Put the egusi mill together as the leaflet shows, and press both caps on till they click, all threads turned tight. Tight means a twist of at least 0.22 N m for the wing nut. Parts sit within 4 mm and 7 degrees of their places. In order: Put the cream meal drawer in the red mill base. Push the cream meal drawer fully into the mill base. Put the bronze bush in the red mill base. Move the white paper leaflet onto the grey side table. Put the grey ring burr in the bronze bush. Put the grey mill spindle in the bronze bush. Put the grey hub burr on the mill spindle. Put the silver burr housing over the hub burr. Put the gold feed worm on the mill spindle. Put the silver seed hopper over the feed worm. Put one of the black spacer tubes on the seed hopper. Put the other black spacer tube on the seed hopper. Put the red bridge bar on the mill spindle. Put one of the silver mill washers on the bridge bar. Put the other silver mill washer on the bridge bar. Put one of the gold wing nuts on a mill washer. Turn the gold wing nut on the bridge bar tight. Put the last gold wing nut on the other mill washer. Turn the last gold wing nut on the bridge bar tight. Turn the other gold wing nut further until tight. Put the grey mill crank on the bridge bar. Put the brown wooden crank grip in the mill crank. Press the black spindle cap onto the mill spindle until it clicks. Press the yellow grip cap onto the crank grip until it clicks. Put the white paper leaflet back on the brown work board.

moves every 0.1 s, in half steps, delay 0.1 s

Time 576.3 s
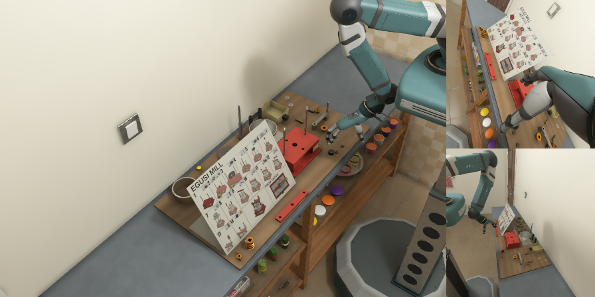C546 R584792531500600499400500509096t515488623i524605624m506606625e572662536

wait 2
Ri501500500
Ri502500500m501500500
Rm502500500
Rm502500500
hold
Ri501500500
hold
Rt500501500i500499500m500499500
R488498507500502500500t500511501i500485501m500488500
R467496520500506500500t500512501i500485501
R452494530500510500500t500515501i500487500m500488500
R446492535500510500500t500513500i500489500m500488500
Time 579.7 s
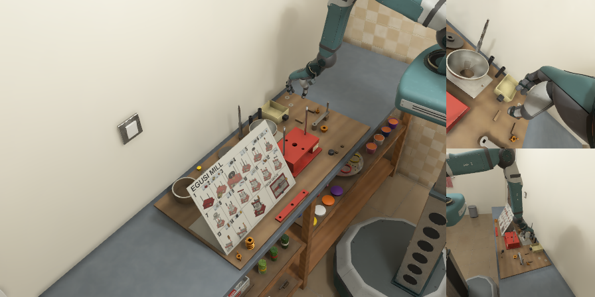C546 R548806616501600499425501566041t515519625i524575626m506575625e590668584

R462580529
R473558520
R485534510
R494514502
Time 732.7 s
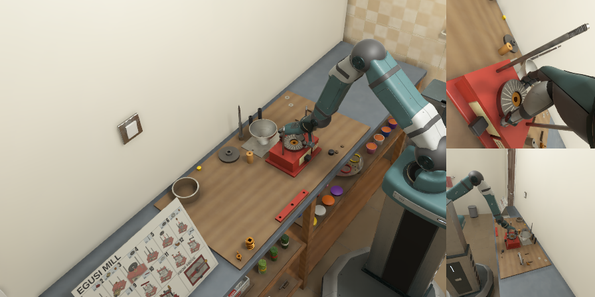C546 R543823566514596523413500550083t518497625i524595625m506596626e585690515

hold
R500500500t501523502i499489501m500487500
Rt500508501i500496500m500496500
Rt500499500i500501500m500501500
Rt500497500i500503500m500503500
Rt500496499i500505500m500505500
Rt498495499i500507500m500510500
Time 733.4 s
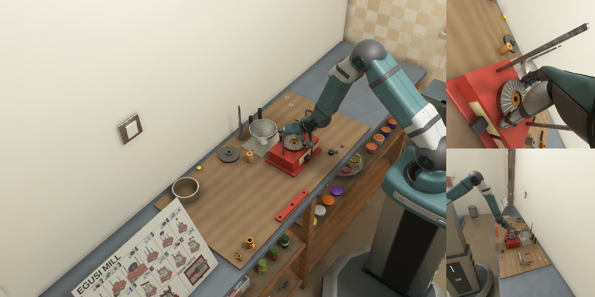C546 R543822566514596523413500550091t518493625i524599625m506599626e585690515

Rt498495499i500505500m500508500
Rt498496499i500504499m500504500
Rt499498499
hold
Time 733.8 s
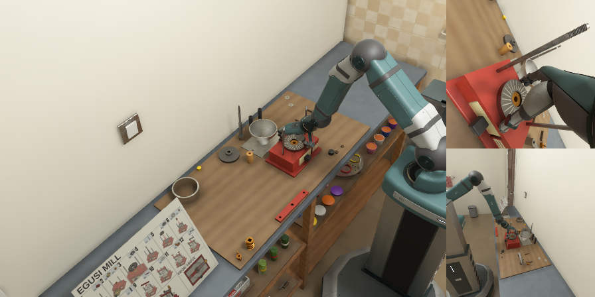C546 R543823566514596523413500550096t516489623i524603625m506606626e585690515

hold
hold
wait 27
R502486497
R503474495
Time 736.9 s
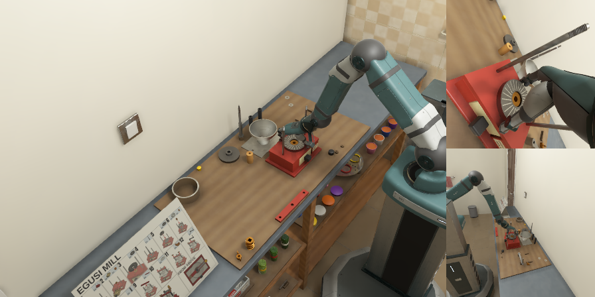C546 R543822566514596523413500550096t516488623i524603625m506606626e586689515

R503470495
R502476497
R500486500
hold
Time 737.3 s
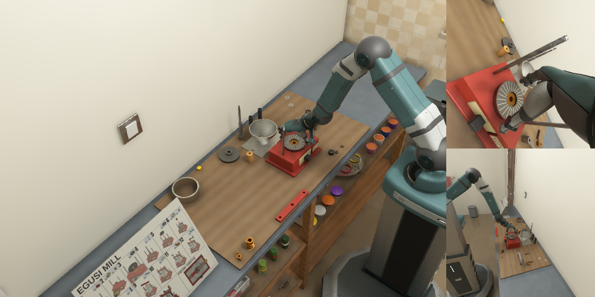C546 R543817565513596523413500550096t516488623i524603625m506606626e588686512

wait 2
Ri499502499m499492500
Ri496502499m498464492
Ri493502499m499443470
Ri493503498m501450453
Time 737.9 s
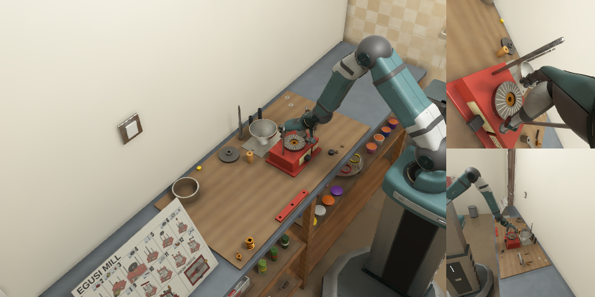C546 R543817565513596523413500550089t516488623i521603625m505583623e588686513

Rm502473458
hold
Rm500499492
hold
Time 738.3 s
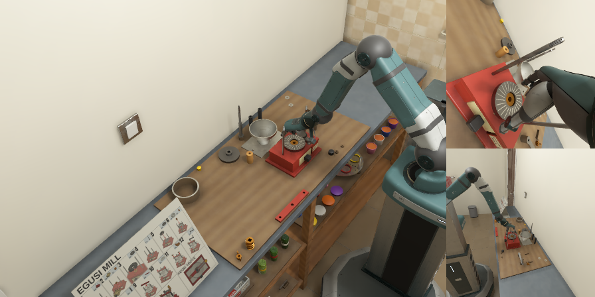C546 R543817565513596523413500550069t516488623i515601625m506543576e588686513

Rm500500499
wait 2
R518492478t499508501i500497500
R535484451t499517501i500489500
R539476420498500503500t500516501
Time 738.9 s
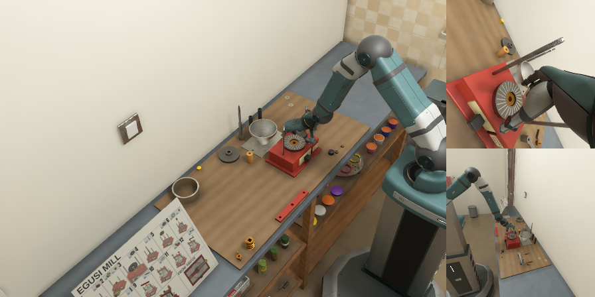C546 R546816562513596523413500550063t515492624i515598626m506544575e590683510

R527476397493502507500t500514501i500494499
R492482386486504515500t500514500i500492499
R453490383481506519500t500513500i500489500
R429496384477506521500t500511500i500488500
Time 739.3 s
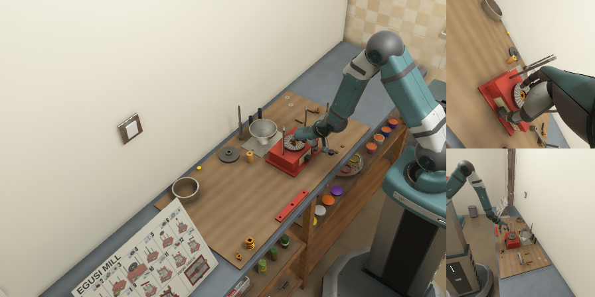C546 R548811540506598517414496552038t515512625i515586625m506544575e590676500

R419496385474506522500t500508500i500488500
R422498380473506521500t500502500i500496500m500500499
R428498374471506520500t501516497i502483497m500500497
R436498369469506518500t500502499i500495499m500500499
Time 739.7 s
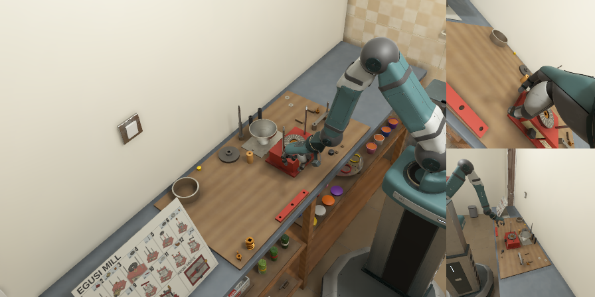C546 R531811513490599497418494557021t515522624i516572625m506544573e583676490

R444498368468506517500t501517496i502481496m500500499
R454500371470504514500t500494501i499506501m500500502
R461500383474502512500
R471500408479502508500t499490502
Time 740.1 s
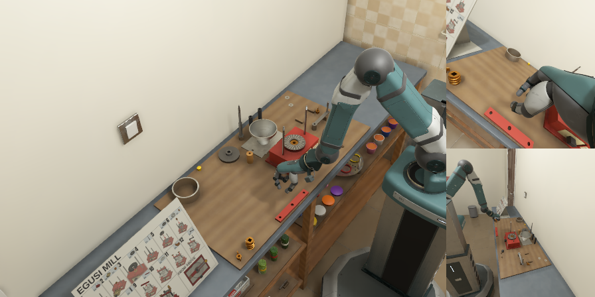C546 R522810490481596479420497560010t516529623i516565624m506543573e577676479

R480500435484502506500i499504501
R487500464491502504500
hold
hold
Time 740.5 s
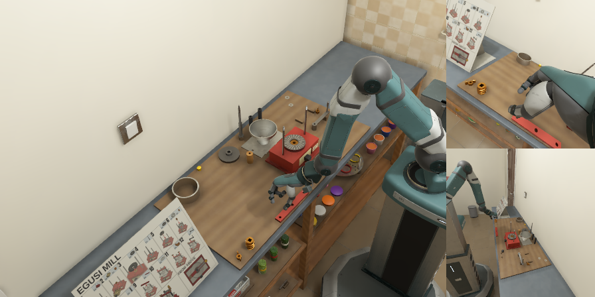C546 R518810478477593470421500561021t515522624i515572626m506543574e575677475

hold
hold
B495500500
B485500500
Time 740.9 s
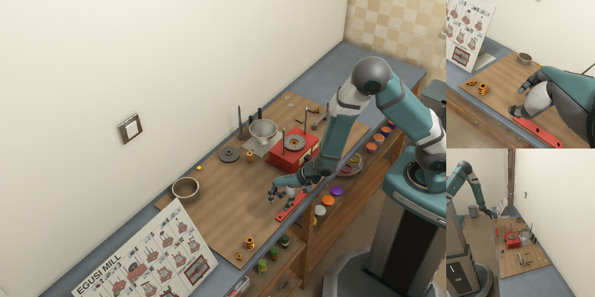C546 R518810478477593470421500561021t515521624i515572626m506543574e576677475

B473500500
B463500500
R502498501 B453500500
B446500499
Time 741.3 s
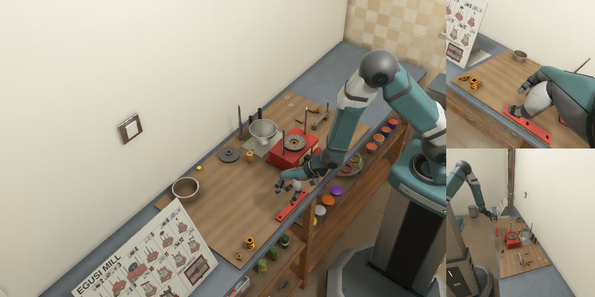C546 R528810489477593470421500561021t515521624i515572626m506543574e586677486

B440500499
B435500499
B432500500
B431500500
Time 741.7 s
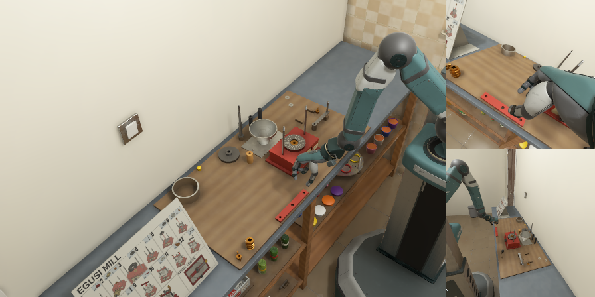C546 R549810512477593470421500561021t515521624i515572626m506543574e604677506

B432500500
B435500499
B440500499
B447500499
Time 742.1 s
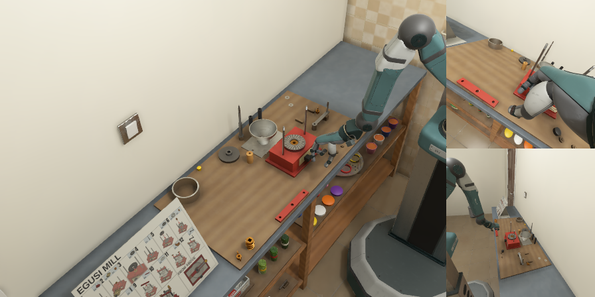C546 R566810530477593470421500561021t515521624i515572626m506543574e623677526

B455500500
B464500500
B473500500
B485500500
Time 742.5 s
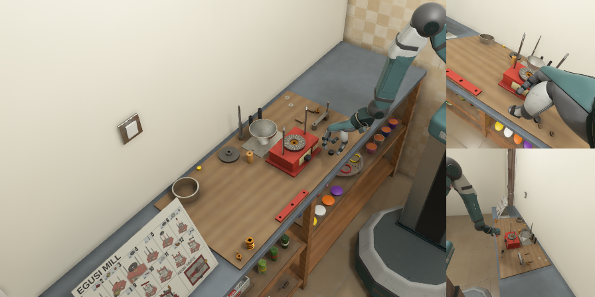C546 R577810541477593470421500561021t515521624i515572626m506543574e634677538

B495500498
B500500492
B501500482
B500500470
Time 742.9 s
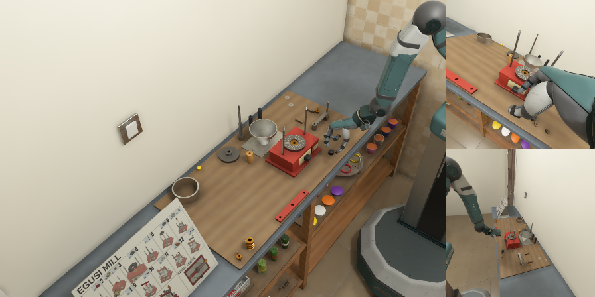C546 R577810545476593471423500563021t515521624i515572626m506543574e635677540

R501500503 B500500459
B500500449
B500500441
B500500434
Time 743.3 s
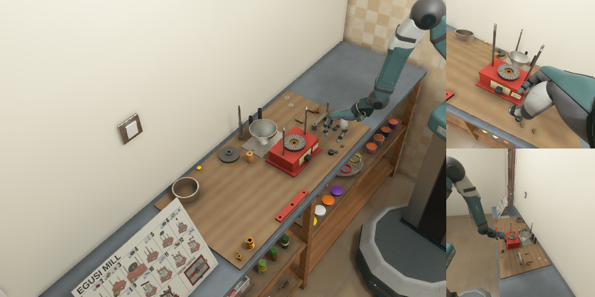C546 R580810562472593475432500574021t515521624i515572626m506543574e636677549

R501500503 B500500428
B500500423
B500500420
B500500418
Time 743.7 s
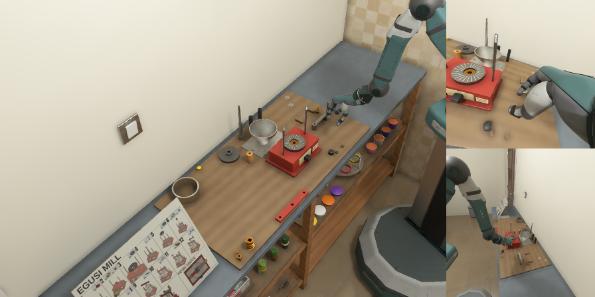C546 R588810588468593481450500587021t515521624i515572626m506543574e640677563

B500500418
B500500420
B500500424
B500500428
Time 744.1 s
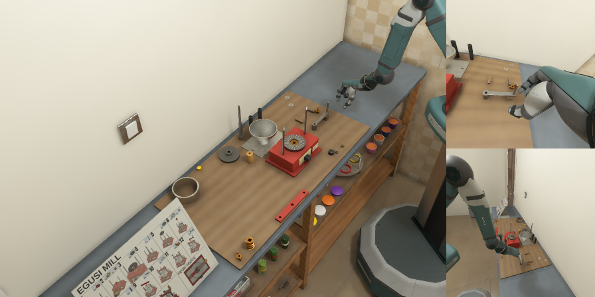C546 R603810613464593489472500596021t515521624i515572626m506543574e647677576

B500500434
B500500442
B500500451
R500498500 B500500461
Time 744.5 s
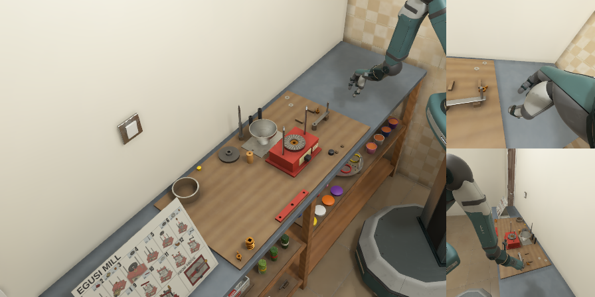C546 R617810629463593496489500599021t515521624i515572626m506543574e654677585

R500498498 B500500470
R499500498 B500500481
hold
hold
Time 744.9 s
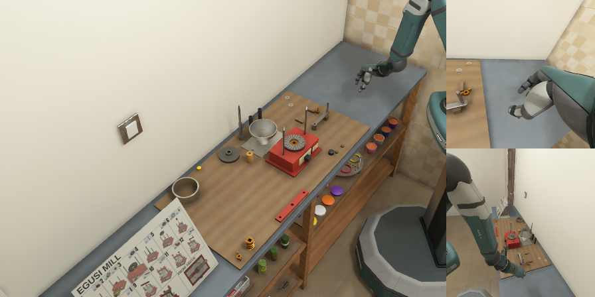C546 R623810633462593498496500600021t515521624i515572626m506543574e657677587

hold
B500500500 E506499
E524497
E551494
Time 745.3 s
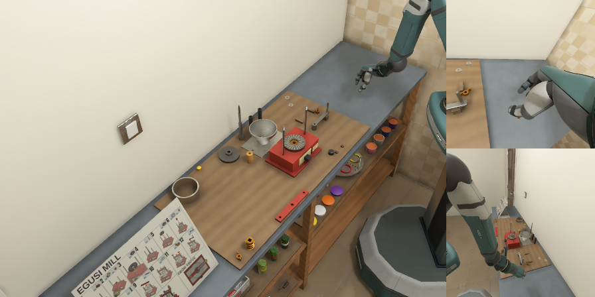C546 R623810633463593498495500600021t515521624i515572626m506543574e657677587

E582491
E611488
E636485
E653483
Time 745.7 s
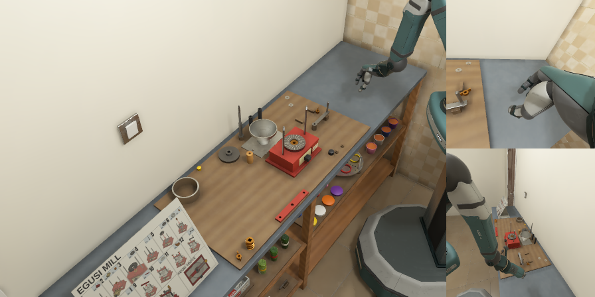C546 R623810633463593498495500600021t515521624i515572626m506543574e657677587

E663482
E665482
E658483
E642485
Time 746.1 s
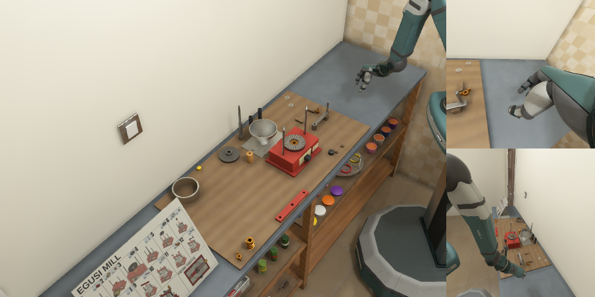C546 R623810633463593498495500600021t515521624i515572626m506543574e657677587

E619487
E591490
E558493
hold
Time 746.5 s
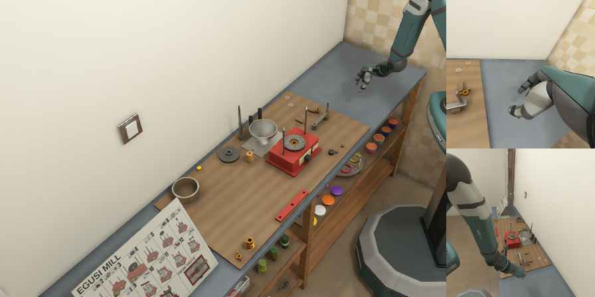C546 R623810633463593498495500600021t515521624i515572626m506543574e657677587

hold
hold
hold
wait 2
R474500495500494500500
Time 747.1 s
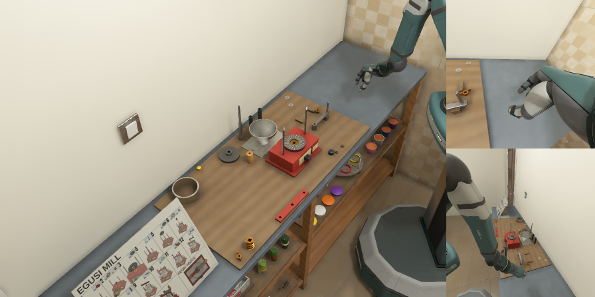C546 R623810633463593498495500600021t515521624i515572626m506543574e657677587

R445502488500486500500
R414502479500480500500
R392502475500476500500
R378504470500472500500
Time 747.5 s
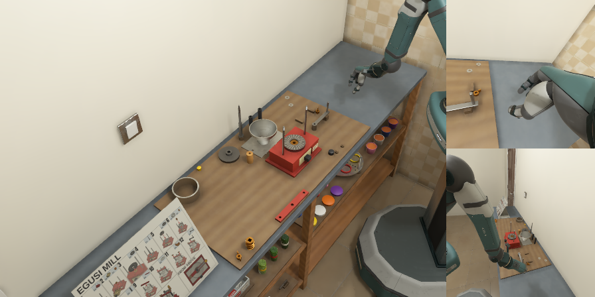C546 R610810630463593494485500599021t515521624i515572626m506543574e650679585

R370504468500472500500
R367502467501474502500
R367502465501476502500
R367504465500476500500
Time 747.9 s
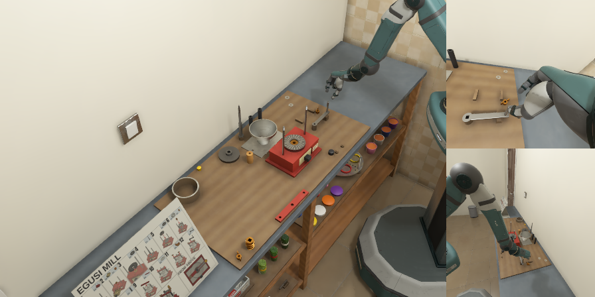C546 R580811623465593486464500593021t515521624i515572626m506543574e638683581

R367504465500478500500
R367504467501480502500
R367502467501482502500
R367502467501482502500
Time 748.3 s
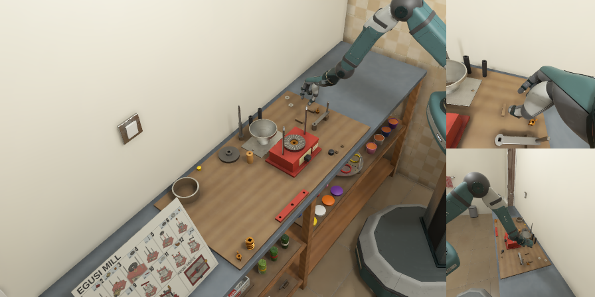C546 R556812617468593482451500587021t515521624i515572626m506543574e627691577

R369504466500482500500
R369504466500484500500
R369502466501486502500
R370502468501486502500
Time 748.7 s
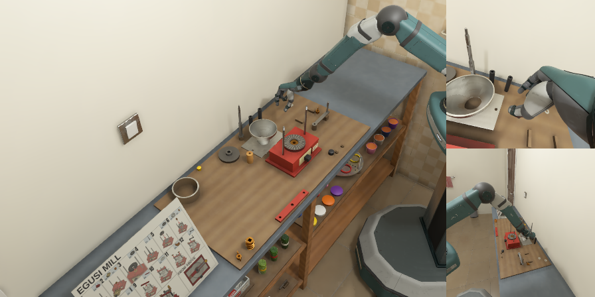C546 R525813609471593477439501580021t515521624i515572626m506543574e616703573

R371504468501488502500
R381504472501490502500
R396502476501492502500
R421502482501494502500
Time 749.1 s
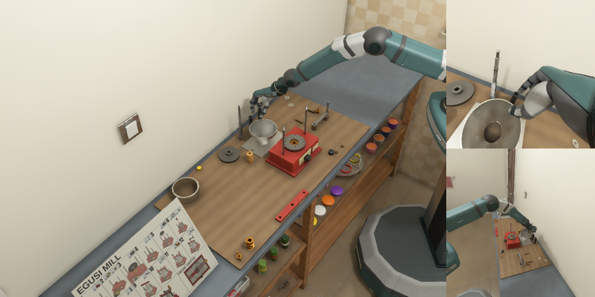C546 R503814604473593475433501575021t515521624i515572626m506543574e607721570

R445502488501496502500
R469500494
hold
hold
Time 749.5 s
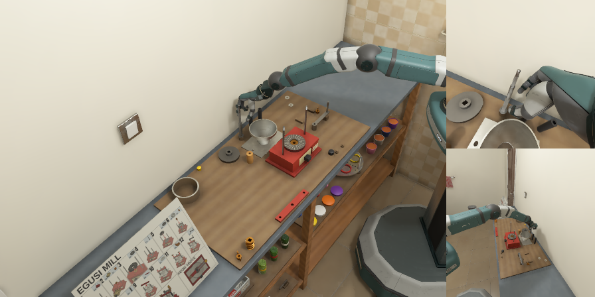C546 R493814601473593474431500573021t515521624i515572626m506543574e605730569

hold
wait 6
R501500502
hold
hold
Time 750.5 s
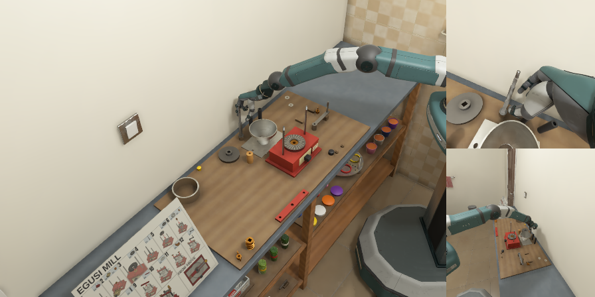C546 R493814602473593474432500573021t515521624i515572626m506543574e605730569

hold
R495516495500498500500
R490532492
R487544491500498500500
R489542489500498500500
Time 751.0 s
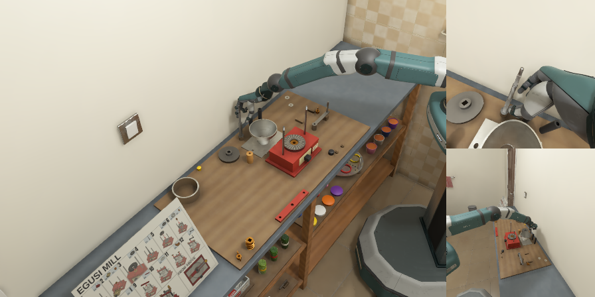C546 R491818601473593474431500572021t515521624i515572626m506543574e604737568

R491536490
R492528492500498500500
R495516495
hold
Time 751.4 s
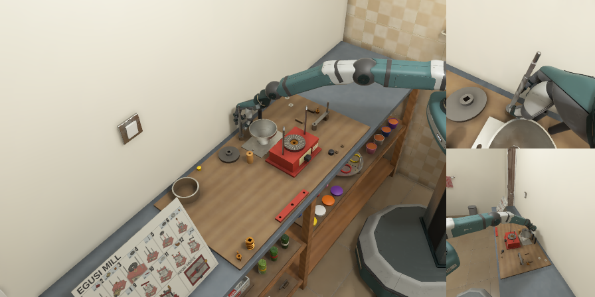C546 R489826599474593474430500571021t515521624i515572626m506543574e603745567

R500500500
hold
hold
Rt500505500i500494500
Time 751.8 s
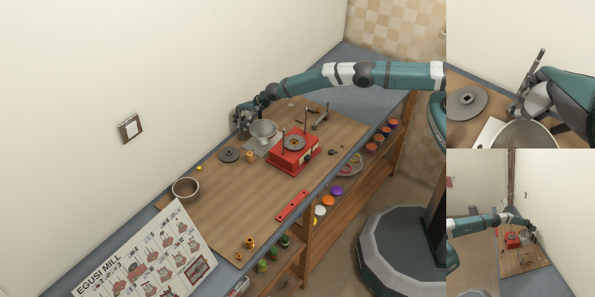C546 R489826599474593474430500571021t515521624i515572626m506543574e603745567

hold
Rt500505500i500494500
Rt500504500i500494500
Rt500504500i500494500
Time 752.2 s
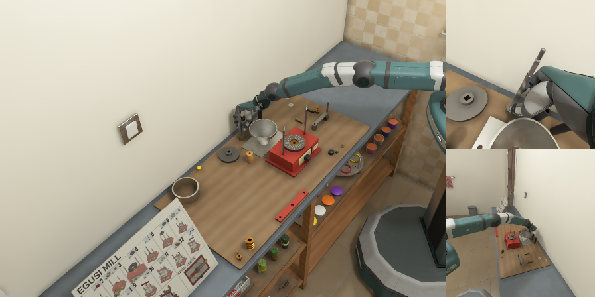C546 R489826599474593474430500571013t515527624i515565626m506543574e603745567

Rt500504500i500494500
Rt500504500i501493500
Rt500504500i501494500
Rt500504500i501493500
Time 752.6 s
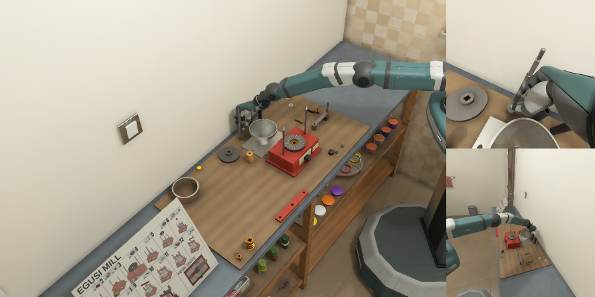C546 R489826599474593474430500571003t515532624i516557626m506543574e603745567

Rt500504500i501493499
Rt500502500i501496499
Rt500508497i501491496m500500498
Rt501515495i502487494m500500497
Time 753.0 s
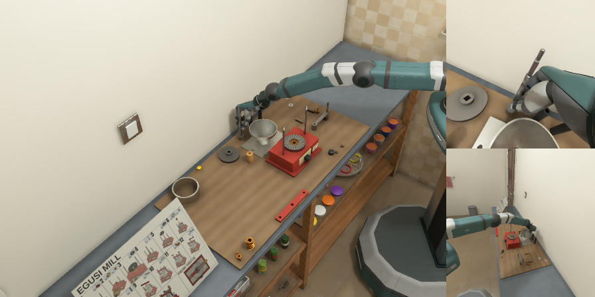C546 R489826599474593474430500571002t515532625i516555626m506544574e603745567

Rt502516494i503485493m500500497
Rt502516495i503485494m500500497
Rm500500497
Ri501484494m500500497
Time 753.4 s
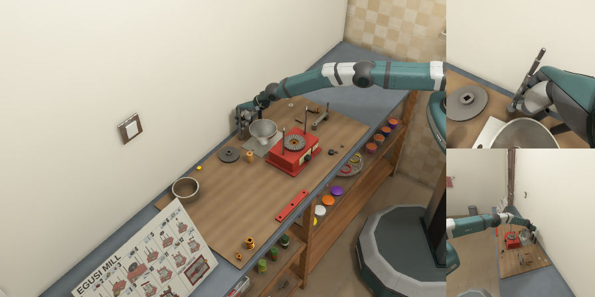C546 R489826599474593474430500571000t515534624i518554626m506544570e603746567

Rm500500497
hold
Rm499498498
Rm499497498
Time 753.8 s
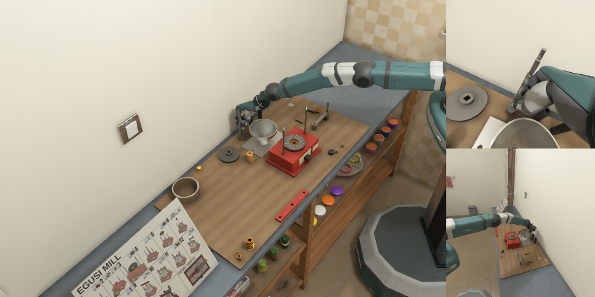C546 R489826599474593474430500571000t515534624i516554626m506543567e603745567

hold
Rm500498497
hold
hold
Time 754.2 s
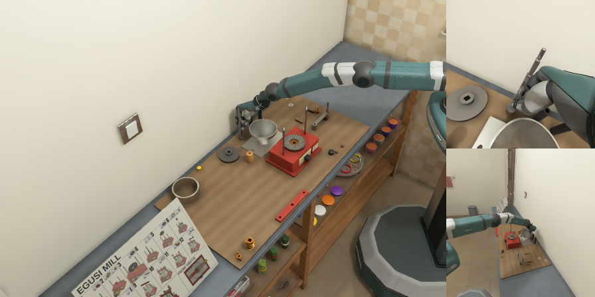C546 R489826599474593474430500571000t515534624i516554626m506540564e603745567

hold
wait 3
R500484500
R500466500
R500448500
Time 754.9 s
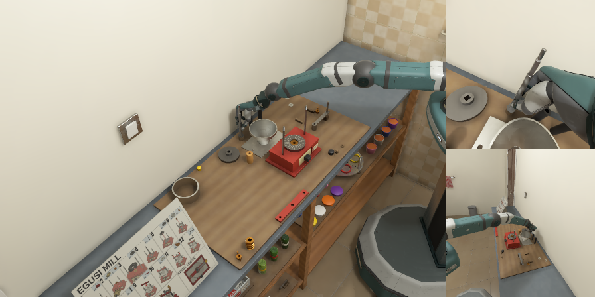C546 R489824599474593474430500571000t515534624i516554626m506540564e603742567

R505438503
R516420512500502500500
R532410527500504500500
R556416547501508502500
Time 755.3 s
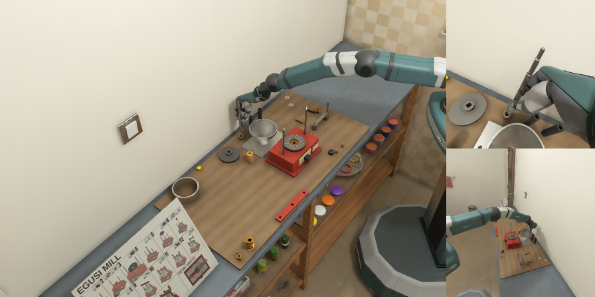C546 R491810600473593474431500572000t515534624i516554626m506540564e605725568

R578434566501512502500
R593458579500516500500
R602474587500516500500
R604482588502518499500
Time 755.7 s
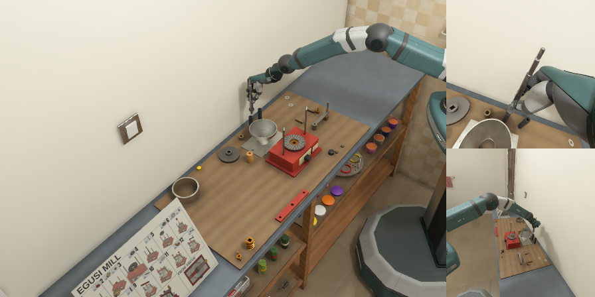C546 R508798615469593478438499579000t515534624i516554626m506540564e615705574

R605482590502518499500
R605482590502520499500
R605482590502520499500
R596484582502518499500
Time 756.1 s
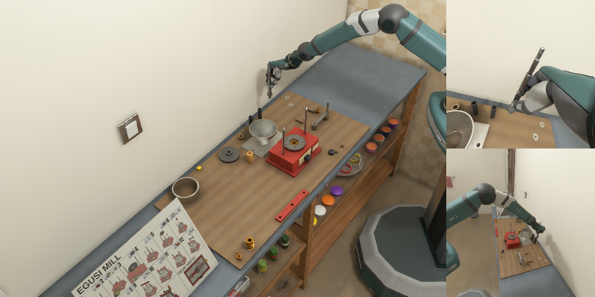C546 R530794633466593483449497586000t515534624i516554626m506540564e626695580

R586486574502516499500
R565490559500514500500
R546492542500510500500
R525496522
